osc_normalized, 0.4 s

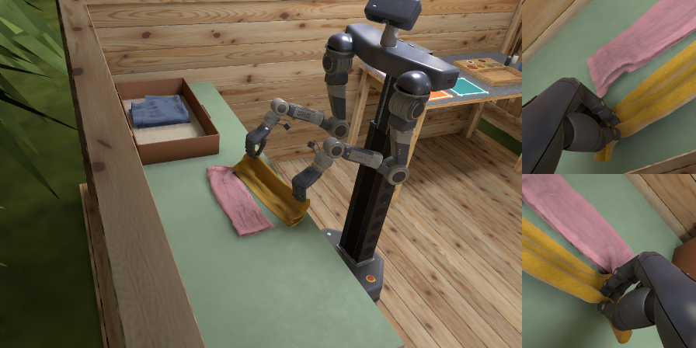R 437 -216 89, -1 0 -100, 99 10 -1, 2, tips 16 41 123, 22 58 126, 5 58 125, -12 52 122, -28 54 109. L 418 105 90, -1 0 -100, -100 1 1, 0, tips 15 -40 125, 21 -55 127, 1 -52 125, -13 -47 122, -28 -49 109. Base. Camera 1305 1208 1165, -44 -69 -58, -87 48 9

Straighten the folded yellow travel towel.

[0.120, -0.018, 0.168, 0.004, -0.002, -0.054, 0.99, 0.000, 0.000, 0.000, 0.000, 0.000, 0.000, 0.000, 0.000, 0.000, 0.000, 0.000, 0.000, 0.000, 0.000, 0.000, 0.135, -0.015, 0.175, 0.000, 0.001, -0.007, 1.00, 0.000, 0.000, 0.000, 0.000, 0.000, 0.000, 0.000, 0.000, 0.000, 0.000, 0.000, 0.000, 0.000, 0.000, 0.000, 0.000, 0.000, 0.000]
